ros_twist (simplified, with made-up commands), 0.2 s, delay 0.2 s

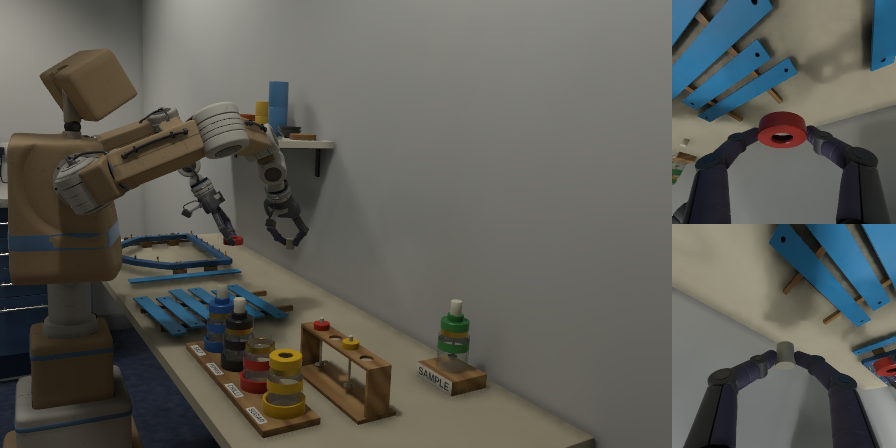R 523 -147 191, 37 37 -85, -70 71 0, 15, tips 0 -14 145, 0 17 146. L 433 61 161, 48 -20 -85, 38 92 -1, 47, tips 0 30 145, 0 -34 146. Base. Camera -72 -1602 527, 44 88 -18, 90 -44 4

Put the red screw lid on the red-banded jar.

right_twist: {linear: {x: -0.001, y: -0.006, z: -0.001}, angular: {x: 0.00, y: 0.00, z: 0.00}}
right_gripper: {position: 0.000}
right_thumb: {thumb_x: 0.000, thumb_y: 0.000, thumb_z: 0.000}
right_index: {index_x: 0.000, index_y: 0.000, index_z: 0.000}
left_twist: {linear: {x: -0.001, y: -0.006, z: 0.001}, angular: {x: 0.01, y: 0.00, z: 0.00}}
left_gripper: {position: 0.033}
left_thumb: {thumb_x: 0.000, thumb_y: 0.000, thumb_z: 0.000}
left_index: {index_x: 0.000, index_y: 0.000, index_z: 0.000}
cmd_vel: {linear: {x: -0.003, y: -0.275}, angular: {z: -0.17}}
